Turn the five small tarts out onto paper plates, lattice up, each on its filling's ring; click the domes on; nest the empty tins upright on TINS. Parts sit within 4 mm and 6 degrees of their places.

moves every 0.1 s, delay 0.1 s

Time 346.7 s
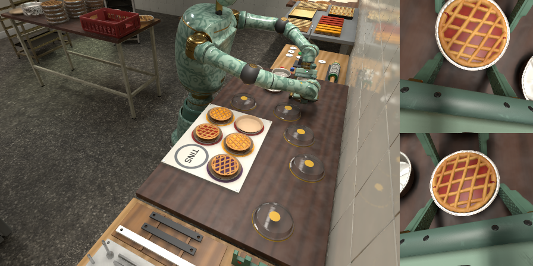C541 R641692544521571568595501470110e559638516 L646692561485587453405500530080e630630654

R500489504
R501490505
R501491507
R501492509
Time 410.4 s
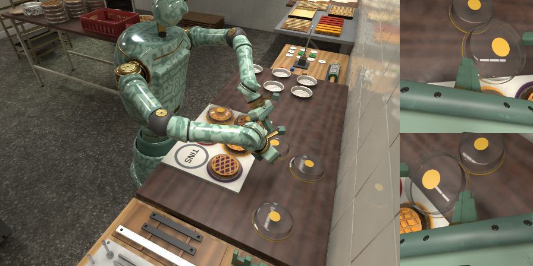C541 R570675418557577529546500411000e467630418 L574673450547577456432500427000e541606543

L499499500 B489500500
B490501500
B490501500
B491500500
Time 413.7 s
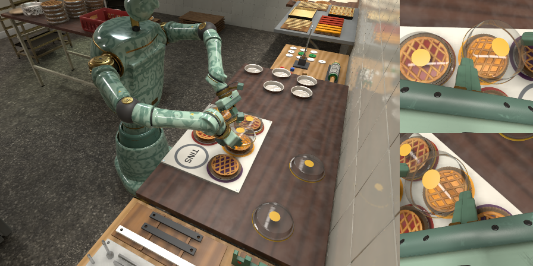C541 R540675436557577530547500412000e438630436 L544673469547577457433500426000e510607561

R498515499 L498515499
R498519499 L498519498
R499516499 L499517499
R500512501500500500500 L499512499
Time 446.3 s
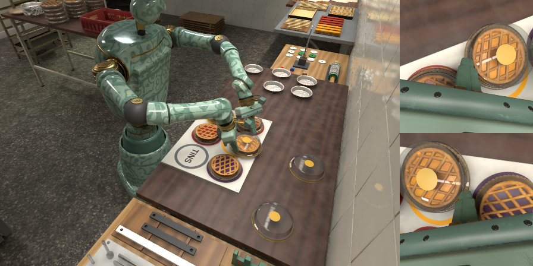C541 R536683436534594495487500401000e447623423 L559682462526585454412501453000e527619557

R489498509 L484498504
R490497509 L485498504
R491498508 L487499503
R494498507 L489499502
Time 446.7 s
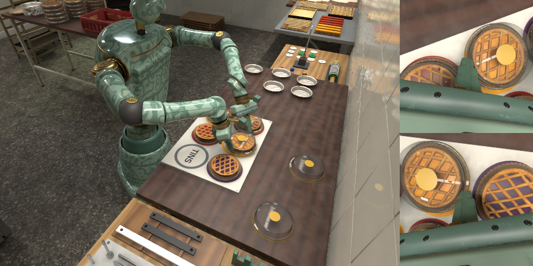C541 R531683439534594495487500401000e443622421 L554682465526585454412501453000e529616560

R496499506 L492499501
hold
hold
R501498502
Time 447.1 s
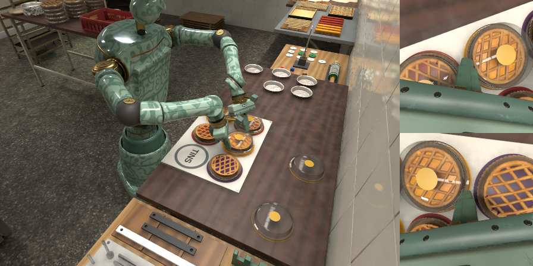C541 R530683440533594495487500401000e443622421 L552682466526585454412501453000e529615560

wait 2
R501499502 L495500498
R500500502
R500501502 L495501497
R500501502 L495502497
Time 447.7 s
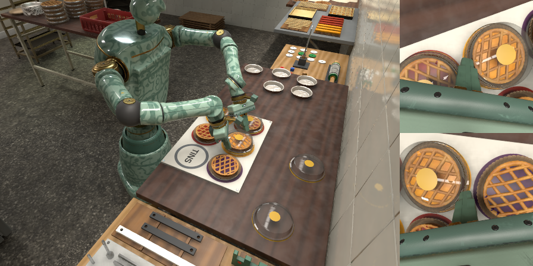C541 R529684440533594495487500401000e442622421 L552682466526585454412501453000e529615560

R501501502
L496501498
hold
hold
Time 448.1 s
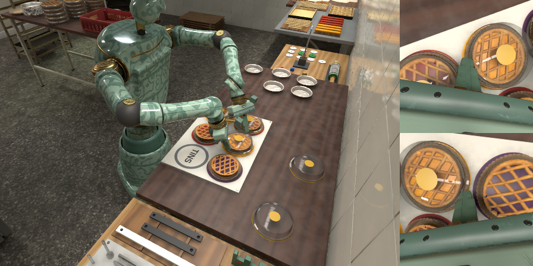C541 R529685439533594495487500401000e442622421 L552683466526585454412501453000e529616560

R500499502 L497498499
R499499501 L498498500
R499499500 L499499500
R498499499 L500499501
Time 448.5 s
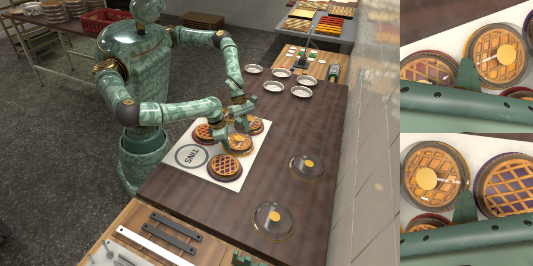C541 R529685439534594496487500401000e442622420 L552683466525585454412501453000e529616560

R498497498 L500497502
R498495498 L500494503
R498491498 L501491502
R498488499 L501488502
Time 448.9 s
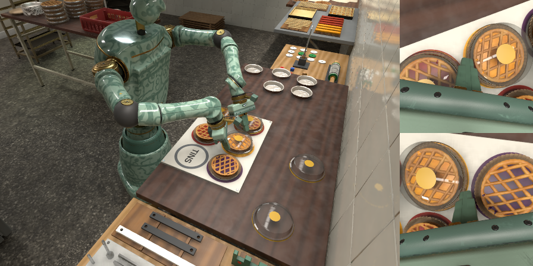C541 R528683438534594496487500401000e441621420 L552681466525585453411500454000e530615562

R498487499 L501487502
R498487499 L501488502
R499492500 L500492501
R499497500
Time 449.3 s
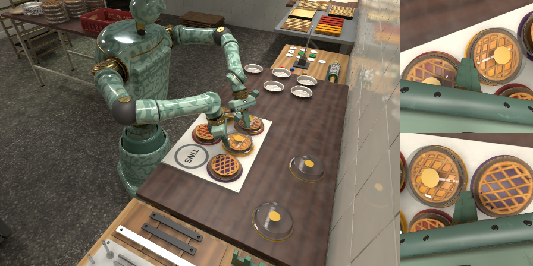C541 R528678438534594496487501401000e440619420 L553676467525585453411500454000e530612563

hold
hold
R502497500 L501497501
R505495500500499498500 L504495501
R514493500500496495500 L511494503498499499500
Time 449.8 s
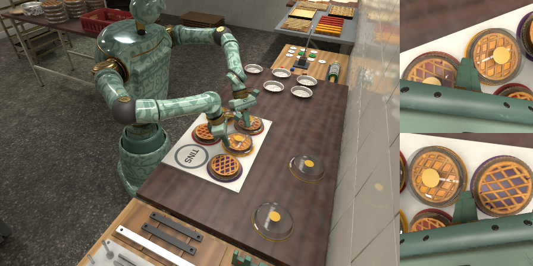C541 R529677438534594496487501401000e440619420 L553676467525585453411500454000e530612563

R524493499500493491500 L517494504496499498500
R536494499500491487500 L526494506495500498500
R543495498500489484500 L532495508495500497500
R542496498499489484500 L532497508495500497500
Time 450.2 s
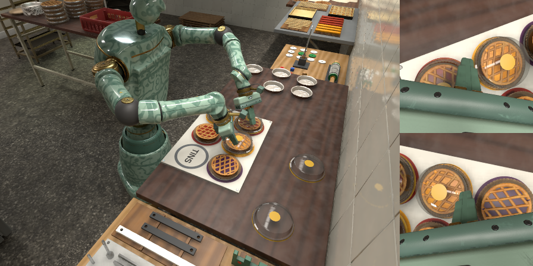C541 R541675437548588501499502400000e445623422 L562673469527581449412500453000e532614567

R536497498499490486500 L528498507495500497500
R526498499500493489500 L520498505496500498500
R516498499500496493500 L512498504498500499500
R508498500500498496500 L505498502499500499500
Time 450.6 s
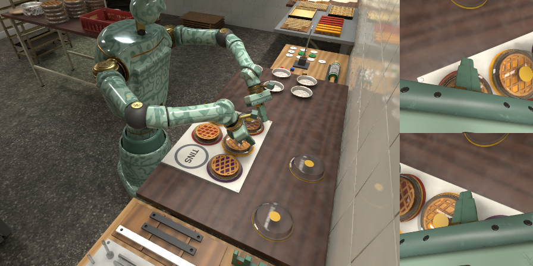C541 R555674436562578508512500401000e449628425 L573673471529577444412500453000e534618570

hold
hold
R499500500
hold
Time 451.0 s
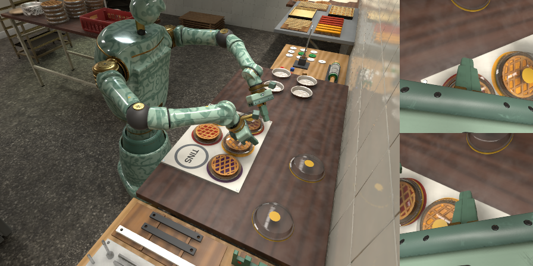C541 R556674436564577508513500401000e449629425 L574673471530577443412500453000e534618570

B501498500
B503493500
B505488500
B508483500
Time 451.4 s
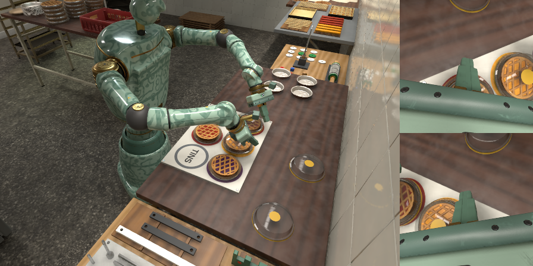C541 R556674434564577508513500401000e449629422 L574673469530577443412500453000e533618567

L499500499 B510479500
B512475500
B513471499
B515467499
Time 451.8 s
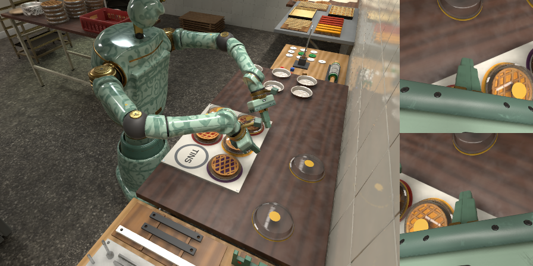C541 R555674422564577508513500401000e448629410 L573673457530577443412500453000e533618555

B516464500
B517461500
B518459500
B519458499
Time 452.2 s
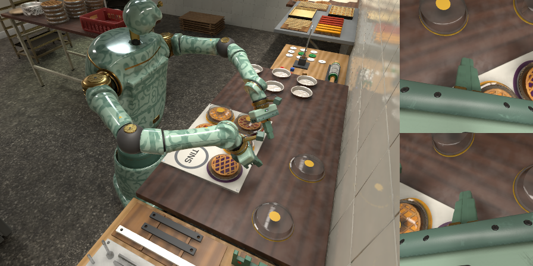C541 R554674403564577508513500401000e447629392 L572673438530577443412500453000e532618537

B520457499
B520457500
B519457500
B519458499
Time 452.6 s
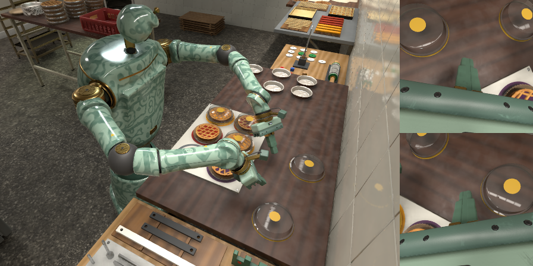C541 R553674382564577508513500401000e446629371 L571673417530577443411500453000e531618516

B519459499
B518461500
B516463500
B515466500
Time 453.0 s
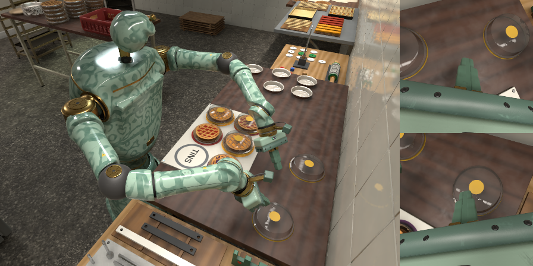C541 R552674363564577508513500401000e445629352 L570673398530577443411500454000e530618497

B514470499
B512474499
B510478500
B508482500
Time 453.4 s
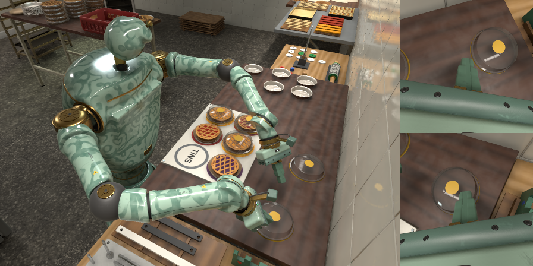C541 R551674350564577508513500401000e444629339 L569673385530577443411500454000e529618484

B506486500
B504491500
hold
hold
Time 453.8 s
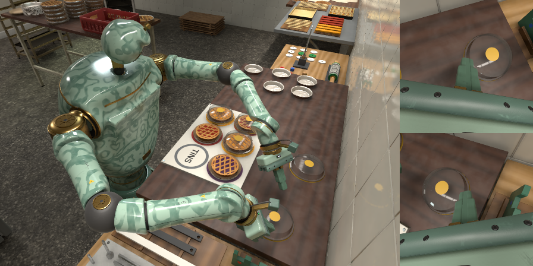C541 R551674345564577508513500401000e444629334 L569673380530577443411500454000e529618479

hold
hold
hold
R500505500 L499505500
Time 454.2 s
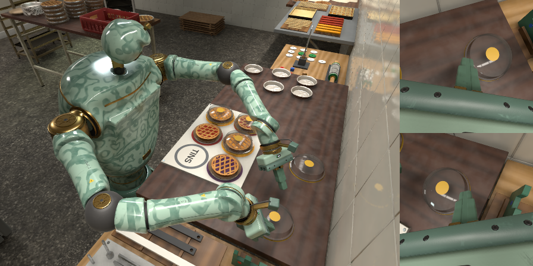C541 R551674345564577508513500401000e444629335 L569673380530577443411500454000e529618479

R500512501 L499511500
R499520501 L498520499
R499525501 L497526498
R500526501 L497525498
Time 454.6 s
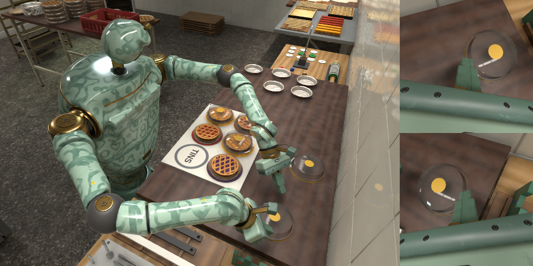C541 R551683346564577508513500401000e444633335 L568681380530577443411500454000e529622478

R500522501 L498521499
R500515502 L499515499
R500510503 L498509498
R502504504 L497504496
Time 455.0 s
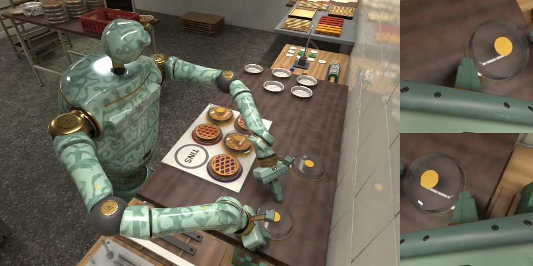C541 R551690346564577508513500401000e445637336 L568688379530577443411500454000e528626476

R502501505 L497502495
R502499505 L498500496
R501499505 L498499497
hold
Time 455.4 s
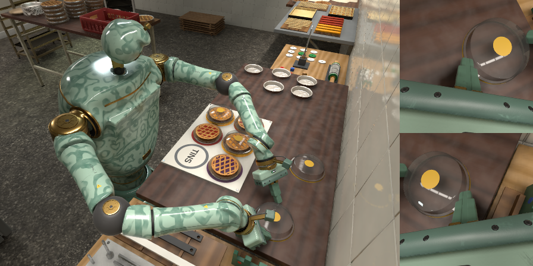C541 R552691347564577507512499401000e445637337 L568689378530577443412500453000e528627475

L497499498
R501499504
hold
hold
R500497503 L498497498
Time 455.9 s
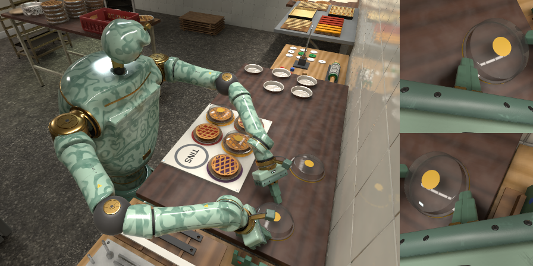C541 R552691348564577507512499401000e446637337 L567689378530577444412500453000e528627475

R500494503 L498494499
R500488505 L497488501
R500482509501498500500 L497482505
R500475513 L497475510500499500500
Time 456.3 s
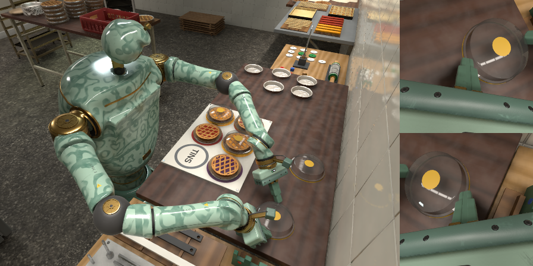C541 R552688348564577508513500401000e446635337 L567686378530577444412500453000e528624477

R499470517500498500500 L496469514500498500500
R499467523500497500500 L495466520499498500500
R499467528500496499500 L494467525499498500500
R499472534500495499500 L494473531500497501500
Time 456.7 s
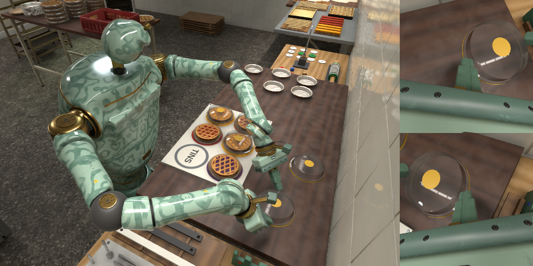C541 R552675356563577510516500401000e446628336 L566673386532576444413501450000e531613487

R499479538501495500500 L493479535500496501500
R499486541501495500500 L492486539500496500500
R498490544501494500500 L491491543500496500500e500484539
R498493546500494500500 L491493544499495501500
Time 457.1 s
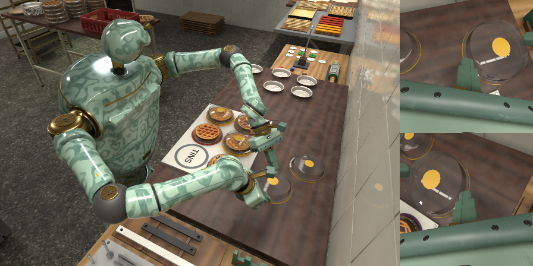C541 R552668371563577514522500402000e450625339 L564666402536577447417501445000e532606503

R498494547500494500500 L491495544499495501500
R498496547501494500500 L492497545500495501500
R498498547501494500500 L492499545500495501500
R498501546501493499500 L491501544500495500500
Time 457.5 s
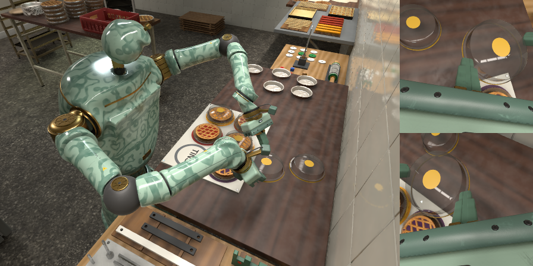C541 R551666390561577519529500404000e456624344 L561664421540577449421500438000e530604521

R499502546501493499500 L491503544500495500500e489500541
R499503547500494500500 L492503544500495500500
R498504547500494500500 L492504544500496501500
R497506547501494500500 L491506544500496501500
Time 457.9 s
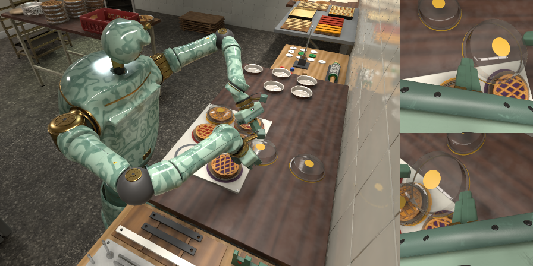C541 R551667408559577523537499407000e463624352 L558665441544576453426501432000e525606539

R498507545501494500500 L492506543500495500500
R498506540501495500500 L492506538500495500500
R498506534500496500500 L493507531500496500500
R498505525500497500500 L495505522
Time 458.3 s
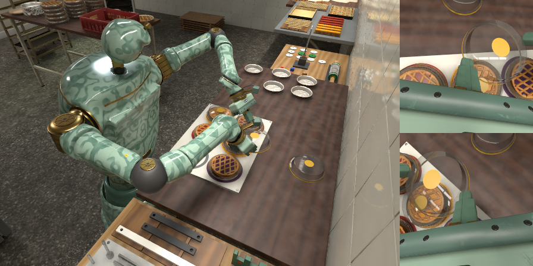C541 R551670426557577528544500410000e468626361 L556668458547576456431500427000e518611554

R499503517501497499500 L497503514500499501500
R499501509501498499500 L498501506
L499500501500500500500
R499499502
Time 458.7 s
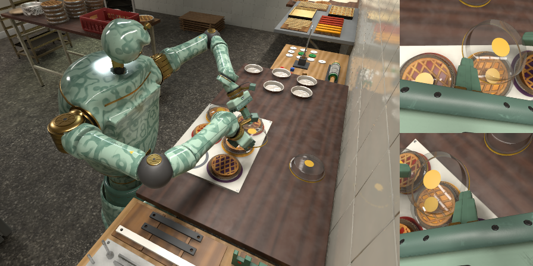C541 R551672431557577529546500411000e470627363 L555670464547577457433500426000e515613557

hold
B499500500
B492500500
B480500500
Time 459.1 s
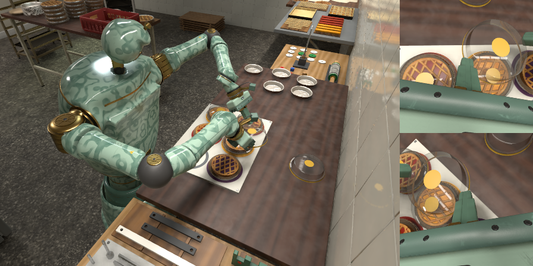C541 R551672431557577530546500411000e468627363 L555670464547577457433500426000e514613558

B466500499
B454500499
B445500499
L498498500 B441500499
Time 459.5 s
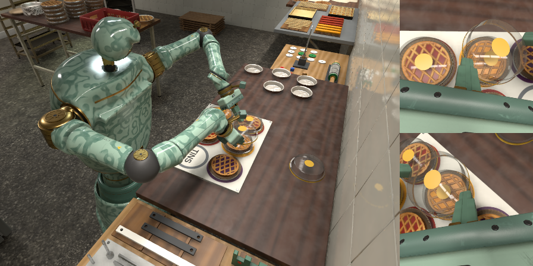C541 R536672439557577530546500411000e452627372 L540670471547577457433500426000e498613566

B441500498
B445500498
B453500499
B464500500
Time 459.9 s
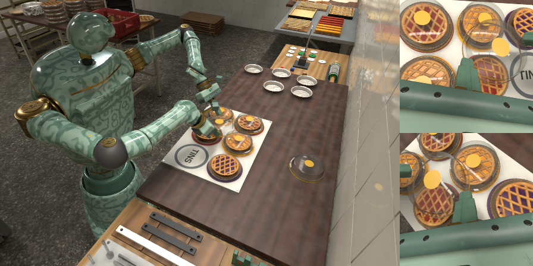C541 R514671450557576529546500411000e430627383 L518669482547577457432500426000e477613577

B477500500
hold
hold
R502501499 L502501499 B500500500
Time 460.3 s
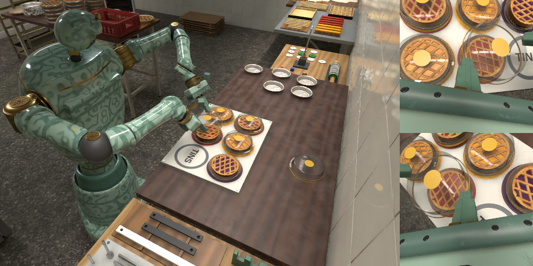C541 R506671454558576529546500411000e425627385 L511669486547577457432500426000e472613580

R500499500500500500500
hold
hold
R500506500 L500505499
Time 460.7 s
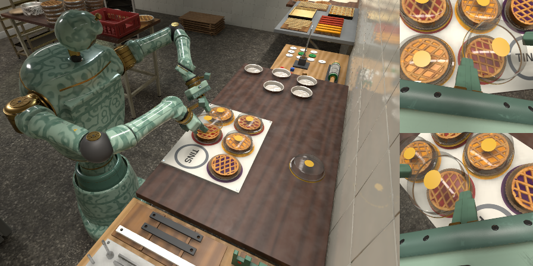C541 R507671453557577529546500411000e425627385 L511670486547577457432500427000e472614580

R500511500 L499511500
R499518501 L499517500
R500522501 L500522500e503513498
R500520501 L500520500
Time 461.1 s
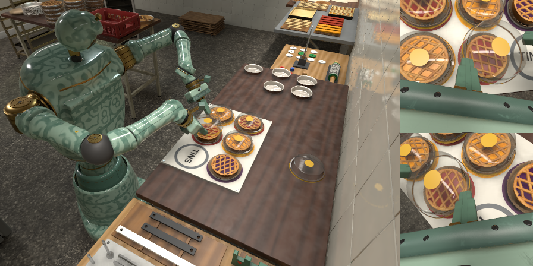C541 R507678453557577529546500411000e425631386 L511675486547577457432500427000e473617579

R500514501 L499514500
L499506499
R499501502
hold
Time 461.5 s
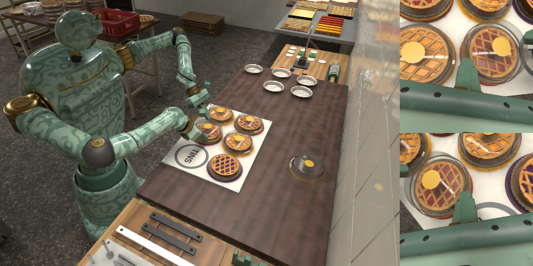C541 R507683453557577529545499411000e425633386 L511681486547577457433500426000e473619579

hold
L498499498
R499500504 L498500497
R499502504 L499502497
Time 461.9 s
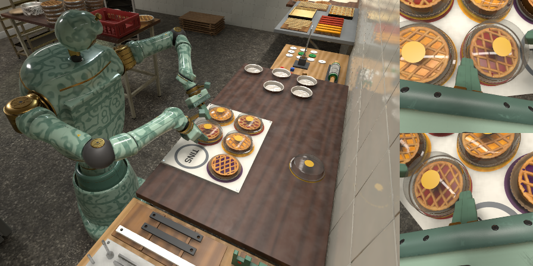C541 R507683453558577528545499411000e424633386 L511681487547577457433500426000e473619579

R499503504 L499502497
R499502504 L498502497
R498501503
R498500502 L499499499
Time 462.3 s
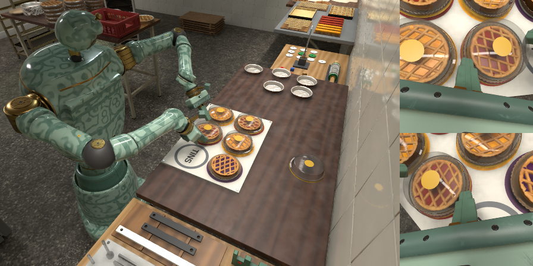C541 R507685452558577528545499411000e424634386 L511683487547577457433500426000e474619579

R499499500 L499499501
R499498497 L500498504
R498498495 L500497506500500500500
R498498496
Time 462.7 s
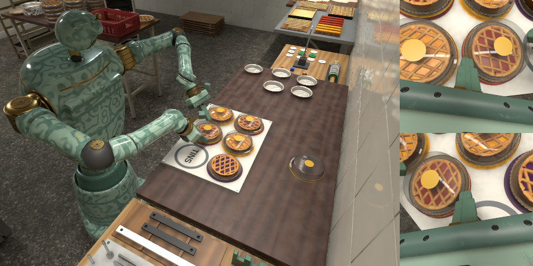C541 R506684451557577529546500411000e424634384 L511682488547577457432500426000e472620581

hold
hold
hold
R500495500 L499495500
R500490501 L499490500
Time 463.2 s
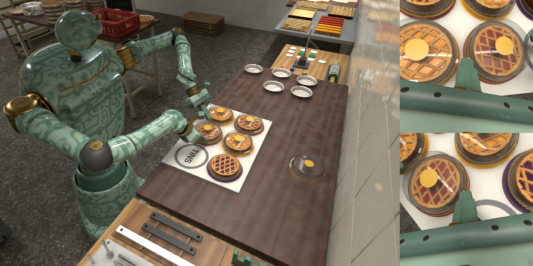C541 R506684451557577529546500411000e423634384 L511682488547577457432500426000e472620581

R500486503499498501500 L500486497501502501500
R502485506499496502500 L500485493502505502500
R505489512498492503500 L501489487503508502500
R506495517497489504500 L501495482503510503500
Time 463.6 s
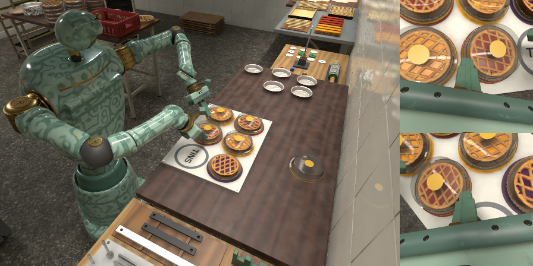C541 R507678453554578531550500413000e425630387 L511676486544578456429501430000e473617579

R505500517497490504500 L501500482503509503500e512490483
R503503514498493503500 L500503486502507503500e509491486
R502505509 L499505491
R500505505500499500500 L499505496500501500500
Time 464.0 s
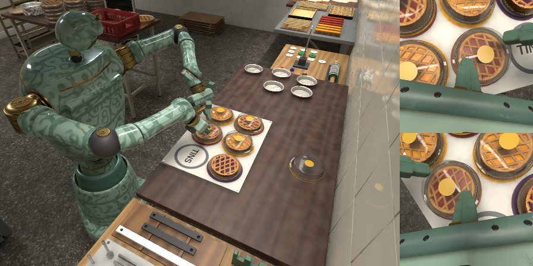C541 R510679459546582535560500420000e429629394 L512677479535582454421500439000e477614573

R499506502 L499506499
R500505500 L500505500
R500509500 L500507500
R500511500 L500510500
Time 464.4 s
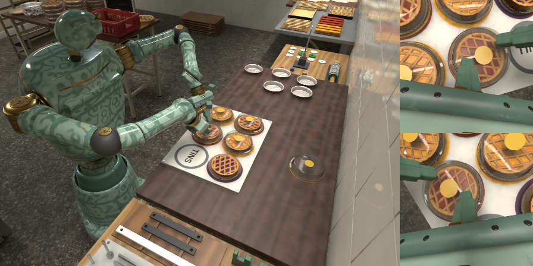C541 R509680460546581535561499421000e429630395 L511678479536581454421500439000e478614572

R500512501 L500511500
R500513501 L500512500
hold
hold
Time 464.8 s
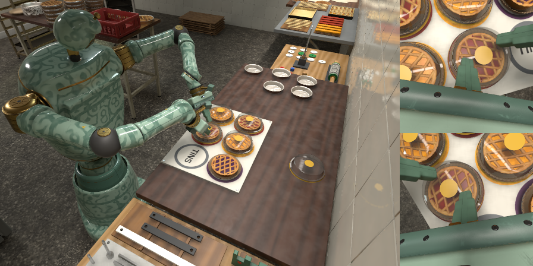C541 R509680460548581535561499421000e429631394 L511679479537581453421501439000e478615572

R500511501 L500510500
R500509501 L500508500
R500503500 L500503500
R500496500 L500498500
R501486496500501501500 L503491496
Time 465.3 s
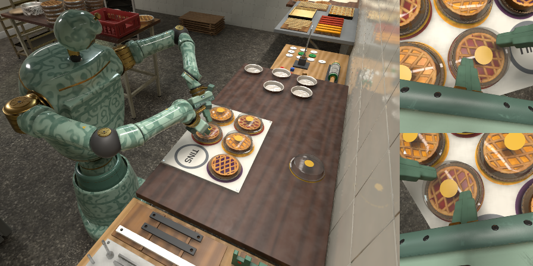C541 R510680460546581535561500421000e429630394 L512679479535581454421500439000e478615572

R502478491500502500500 L508485491500501500500
R506480480500505500500 L515485483499503499500
R511486470501509499500 L523489477499504499500
R516494459501512498500 L530495470498504499500e515494469
